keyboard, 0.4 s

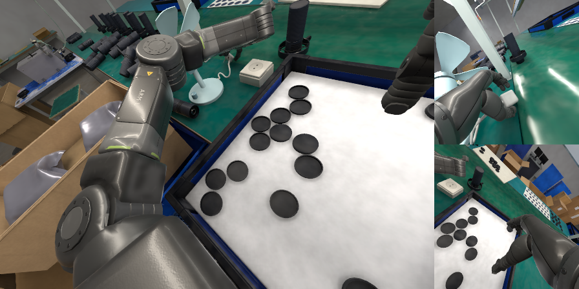R 136 95 119, 0 100 0, 67 0 74, 96, tips 15 -12 123, 21 106 124, 4 106 125, -13 107 122, -28 104 102. L -43 336 653, -22 89 40, 74 42 -53, 48, tips 15 -17 124, 24 -80 125, 6 -79 125, -10 -40 66, -21 -39 59. Camera 373, -25 82 52, 96 29 0

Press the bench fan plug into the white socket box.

L> a1 f2 x2 thumb 0 4 1 index 0 0 1 middle 0 -1 1
